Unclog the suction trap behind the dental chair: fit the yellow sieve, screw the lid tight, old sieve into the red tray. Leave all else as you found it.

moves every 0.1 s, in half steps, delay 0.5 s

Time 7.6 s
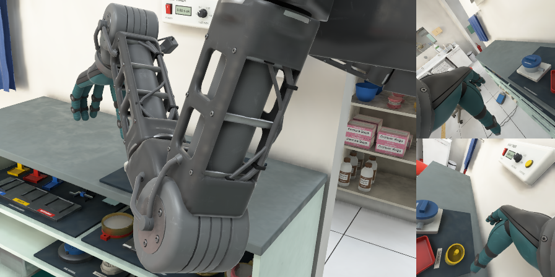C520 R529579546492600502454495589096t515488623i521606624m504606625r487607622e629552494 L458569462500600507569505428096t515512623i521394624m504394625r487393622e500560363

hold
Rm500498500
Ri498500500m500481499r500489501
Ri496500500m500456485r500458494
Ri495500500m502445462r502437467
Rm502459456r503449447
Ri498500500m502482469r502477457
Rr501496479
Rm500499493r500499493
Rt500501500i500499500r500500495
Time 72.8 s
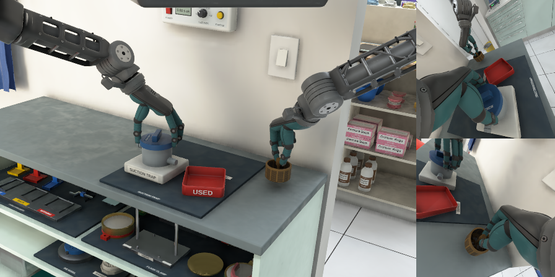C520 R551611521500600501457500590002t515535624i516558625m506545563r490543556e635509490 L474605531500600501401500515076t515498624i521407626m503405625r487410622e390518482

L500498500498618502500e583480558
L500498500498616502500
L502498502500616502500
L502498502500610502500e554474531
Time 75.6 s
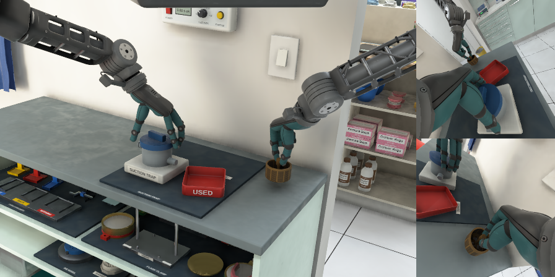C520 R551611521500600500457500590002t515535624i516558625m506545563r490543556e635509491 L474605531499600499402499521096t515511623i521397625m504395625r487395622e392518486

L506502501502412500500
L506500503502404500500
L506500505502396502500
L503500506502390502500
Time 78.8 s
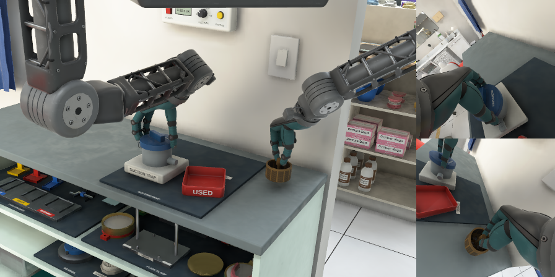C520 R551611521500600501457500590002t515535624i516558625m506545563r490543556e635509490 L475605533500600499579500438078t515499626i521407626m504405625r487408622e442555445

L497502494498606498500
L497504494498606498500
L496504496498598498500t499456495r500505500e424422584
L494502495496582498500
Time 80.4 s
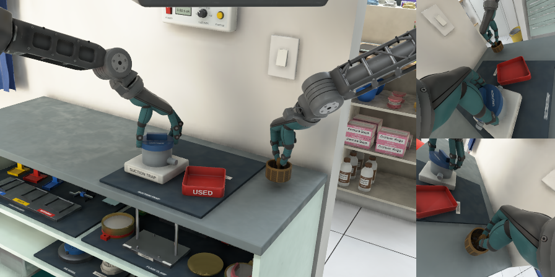C520 R551611521500600501457500590002t515535624i516558625m506545563r490543556e635509490 L475605531501600500406501466078t516499626i521407626m503405625r487410622e387522473

L496502500500526500500t495457495m502516499r501504500
L496502500500520502500
L496502500500514502500
L496502498500512502500t492457495i501529498r501501500
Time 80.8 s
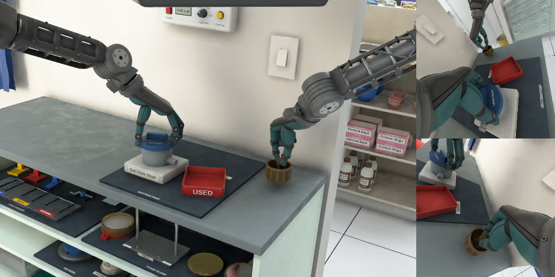C520 R551611521500600501457500590002t515535624i516558625m506545563r490543556e635509490 L475605531500600500401500487078t517499626i520407626m503405625r487410621e388520477

L498500500500498500500
Lt489457495
hold
Lt489458495i501529499m502517499r501505500
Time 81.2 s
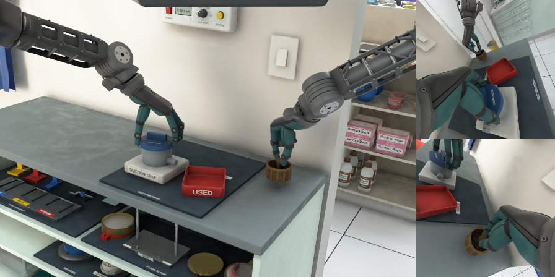C520 R551611521500600501457500590002t515535624i516558625m506545563r490543556e635509490 L475605531500600500400500502078t519498626i519406626m503405625r487411621e389520480

hold
Lt493474500i501517501m501510500r501503500
L498500500t499496500i500503500m500502500r501500500
Lt500501500i499498500m500498500r500498500
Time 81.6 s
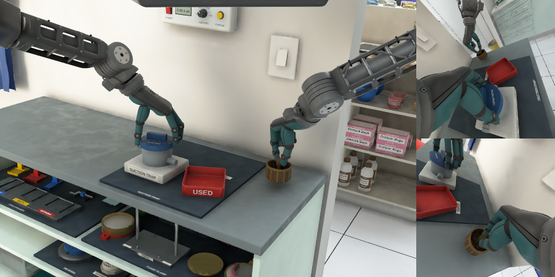C520 R551611521500600501457500590002t515535624i516558625m506545563r490543556e635509490 L475605531501600500400501500078t518498626i520406626m503405625r487410621e389520479

Lt500503500i499496500m500496500r500495500
Lt499506499i500495500m500490500r500488500
Lt497509498i501494500m501489500r500484500
Lt498508498i501493499m501493500r500489500
Lt498506498m501499500
Lm500501500
hold
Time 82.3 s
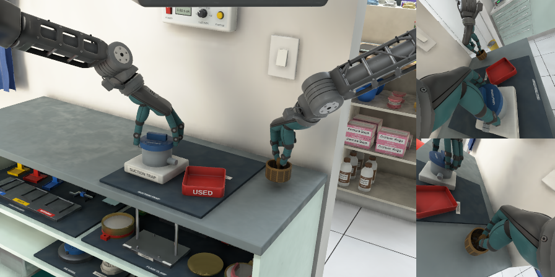C520 R551611521500600501457500590002t515535624i516558625m506545563r490543556e635509490 L474605531501600500400501501085t518502626i520402626m503401625r487406621e389520479

Lt499501500
hold
hold
hold
L500494500
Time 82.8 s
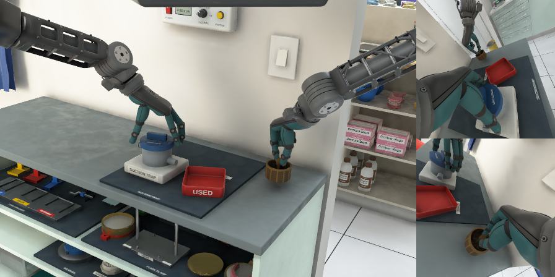C520 R551611521500600501457500590002t515535624i516558625m506545563r490543556e635509490 L474605531500600500400500501096t516511623i521396625m504393625r487393622e389520480

L500478500
L498460502502502502500
L490446503510504505500
R498498500 L480442504518508506500
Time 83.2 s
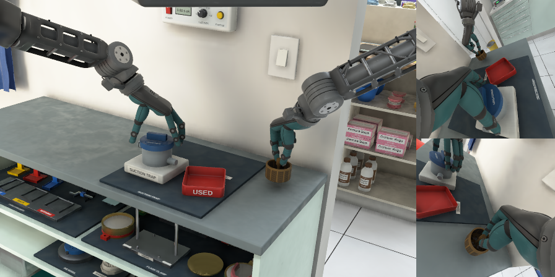C520 R551611521500600501457500590002t515535624i516558625m506545563r490543556e635509490 L474605531501600500400500501096t515512623i521396625m504393625r487393622e389520480

R490490497500502500500 L469448507523512508500
R480482496500504500500 L461460511527516512500
R468476495500506500500 L453472514529516513500
R455474492500508500500 L447482513531516513500
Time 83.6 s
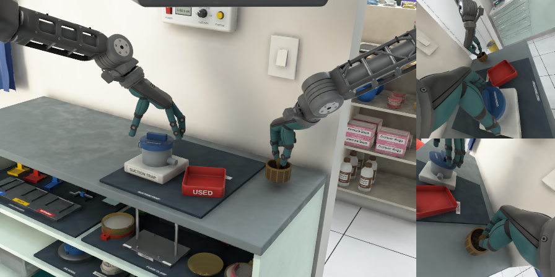C520 R551611521500600501457500590002t515535624i516558625m506545563r490543556e635509490 L474600531499600502400499502096t515512623i521396625m504393625r487393622e388518480

R443478489500510500500 L442488515531516513500e472470471
R435482486500510500500 L442490515531516513500
R431490490500510500500 L442490517531516513500
R429498488500512500500 L444492515529516513500
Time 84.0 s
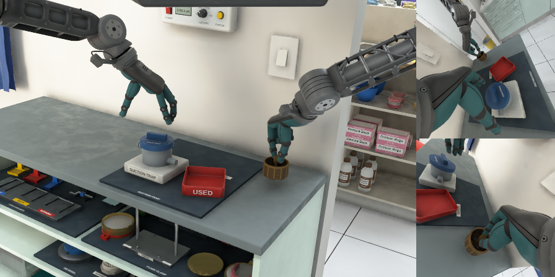C520 R548609521500600500459500591002t515535624i516558625m506545563r490543556e635510490 L467590533493598520401491511096t515512623i521396625m504393625r487393622e382512476

R429502488500512500500e439568463 L442492515529516513500
R427502488500510500500e435564468 L442492515531516513500
R429502488500510500500e433558468 L444492515531516513500
R431504486500512500500e429552468 L450492516527514510500
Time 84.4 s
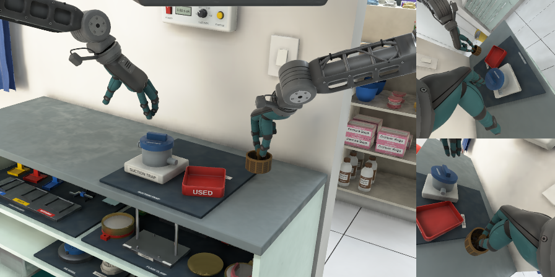C520 R536604519500600500465500594002t515535624i516558625m506545563r490543556e630518483 L455586538489590542404479519096t515512623i521396625m504393625r487393622e376506470

R433504488500510500500 L461494513521510508500
R441502491500508500500 L473498508513508507500
R455502492500508500500 L488500503
R470502495
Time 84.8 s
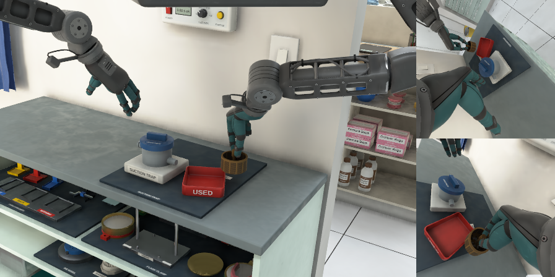C520 R521605516500600500473500596002t515535624i516558625m506545563r490543556e617533475 L443584542487577562409466523096t515512623i521396625m504393625r487393622e371502462

R486500499500502502500 L500500500502500500500
hold
hold
hold
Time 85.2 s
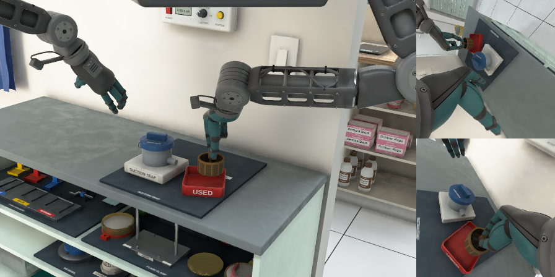C520 R508605514500600500480500598002t515535624i516558625m506545563r490543556e603542469 L435583544488567573413457525096t515512623i521396625m504393625r487393622e369499457

R502514500
R502530500
R502536502
R500534502
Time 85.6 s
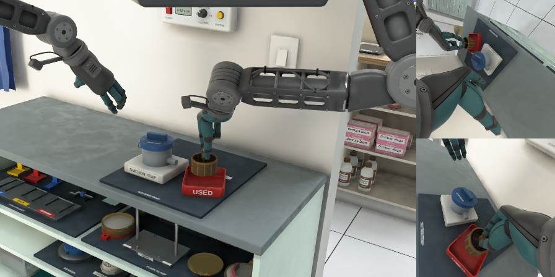C520 R505605513500600500482500598002t515535624i516558625m506545563r490543556e598544468 L435583544488567574413457525096t515512623i521396625m504393625r487393622e369499456

R500530500
R500522500
R500512500
hold
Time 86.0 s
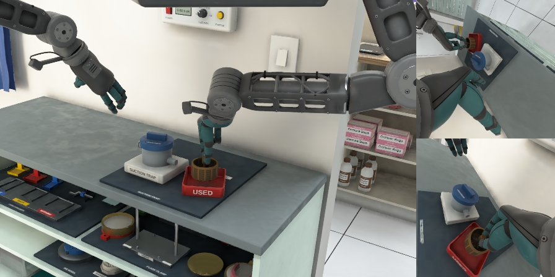C520 R505609513500600500482500598002t515535624i516558625m506545563r490543556e598544468 L435583544488567574413457525096t515512623i521396625m504393625r487393622e369499456

hold
Rt501508498i501491497
Rt500503499i500497499
Rt500499500i500501500
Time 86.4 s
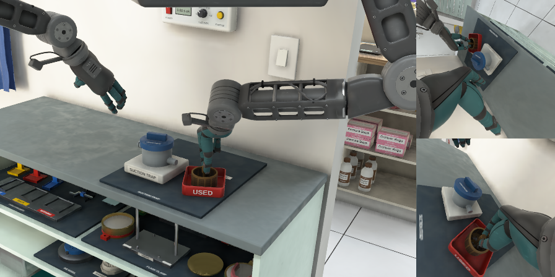C520 R505615513500600500482500598002t515535624i516558625m506545563r490543556e597545468 L435583544488567574413457525096t515512623i521396625m504393625r487393622e369499456

Rt500497500i500503500
Rt500495500i499505500
hold
Rt500498500m500500502r500499502
Ri500501500m500497504r500499505
R500496500m500499507r500499506
R500482500m500500504r500499506
R502464500500502500500m500500503r500499505e508496503
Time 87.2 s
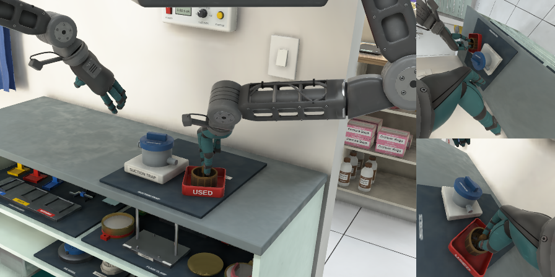C520 R506615513500600500482500598008t515531625i515562626m506545563r490543556e597545468 L435583544488567574413457525096t515512623i521396625m504393625r487393622e369499456

R504450500506508505500m500500502r500499504
R508444501511514511500m500500502
R516448499515520515500m500500502
R524454504519526518500m500500502
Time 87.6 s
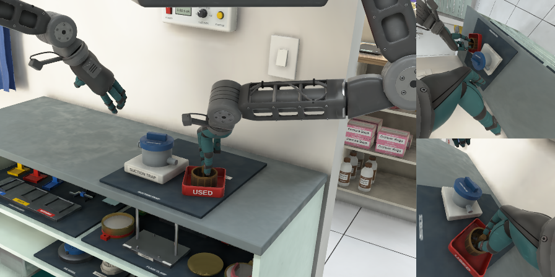C520 R505615513500600500482500598009t515529625i515564626m506543568r490542561e597545468 L435583544488567574413457525096t515512623i521396625m504393625r487393622e369499456

R532464507520528520500m500500502
R538472507520528520500m500500502
R543478510520526520500m500500502e533474489
R545484512520526520500m500501502
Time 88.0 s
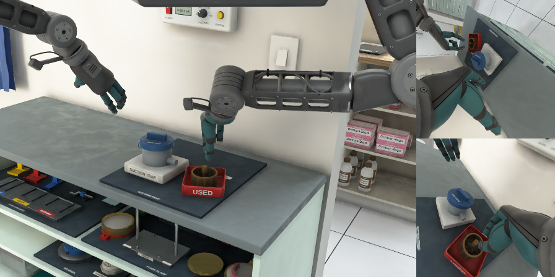C520 R506604514494600505489494599009t515529625i515564626m506543570r490540566e600543466 L435583544488567574413457525096t515512623i521396625m504393625r487393622e369499456

R547490512520526520500
R547492510520528520500
R547492512520528520500
R547494512520528520500
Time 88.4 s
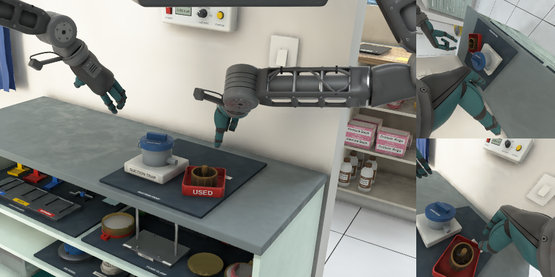C520 R513596516483596521511480597009t515529625i515564626m507543573r490540566e605538461 L435583544488567574413457525096t515512623i521396625m504393625r487393622e369499456

R547494512520528520500
R545494512520528520500
R545494512520528520500
R545494512520526520500
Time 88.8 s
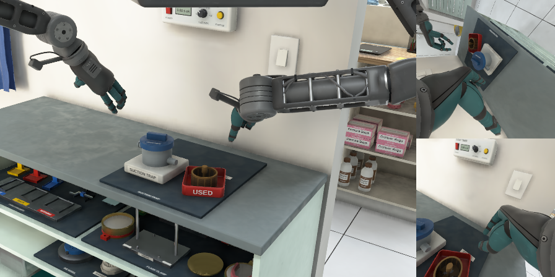C520 R523594519475589539533470589010t515529625i515564626m507544574r490540566e611533459 L435583544488567574413457525096t515512623i521396625m504393625r487393622e369499456

R539494509519522518500e502498500
R532496507513518513500
R518496506507512507500
hold
